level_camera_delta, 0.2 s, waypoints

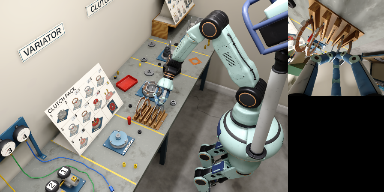R 89 1013 954, -33 71 -62, 88 0 -47, 0, tips 0 -9 147, 5 4 146, -6 5 146. Base. Camera 1111, 0 71 71, 100 0 0

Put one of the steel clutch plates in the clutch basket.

R500483500500500501501t500512494i487491491m513491491
